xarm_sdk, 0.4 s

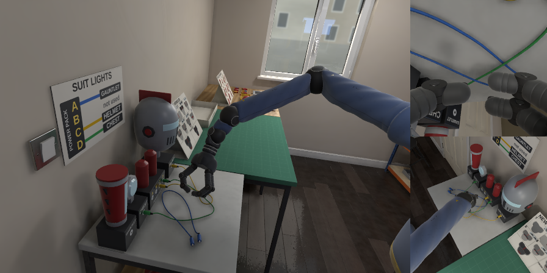R 810 -270 78, 17 61 -78, -96 27 0, 17, tips 0 -20 158, 15 19 160, -15 18 160. Base. Camera 564 514 707, 23 -88 -41, -95 -29 8
arm.set_servo_cartesian([810.2, -270.5, 78.3, -180.0, 39.0, -105.7])
arm.set_gripper_position(93)
arm.move_thumb(0.0, -20.4, 158.2)
arm.move_index(15.2, 19.0, 159.9)
arm.move_middle(-15.2, 18.4, 159.9)
base.move(0.0, 0.0, 0.0)

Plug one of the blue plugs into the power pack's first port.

arm.set_servo_cartesian([756.6, -184.1, 65.1, -183.1, 34.5, -81.6])
arm.set_gripper_position(94)
arm.move_thumb(0.0, -20.4, 158.0)
arm.move_index(15.2, 18.8, 159.7)
arm.move_middle(-15.2, 18.2, 159.7)
base.move(0.2, 0.0, 0.0)
